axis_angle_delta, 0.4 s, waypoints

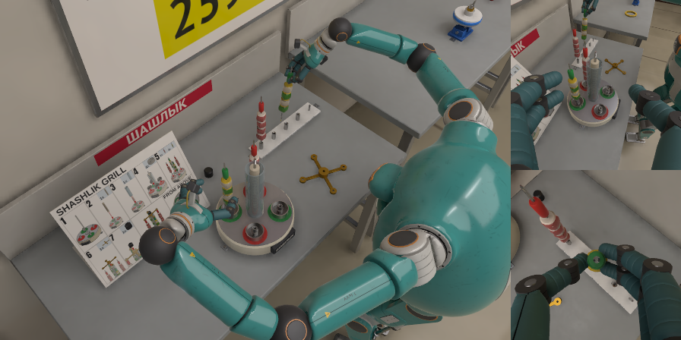R 596 -276 273, 51 30 -81, 52 -86 0, 9, tips 0 -15 145, 12 11 146, -12 12 146. L 472 346 451, 9 -88 -47, -100 -10 0, 73, tips 0 45 146, 12 -44 147, -12 -44 147. Base. Camera 91 804 1334, 31 -51 -80, -86 -51 0

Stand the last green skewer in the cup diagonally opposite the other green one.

right position: -6.4 12.9 5.3; rotation: -0.23 0.02 0.97 6.7; gripper: 0.0; thumb: 0.0 0.9 -0.4; index: 0.0 -0.7 -0.3; middle: 0.0 -0.7 -0.3
left position: 0.0 0.0 0.0; gripper: 7.3; thumb: 0.0 0.0 0.0; index: 0.0 0.0 0.0; middle: 0.0 0.0 0.0
base: 0.0 0.0 0.0
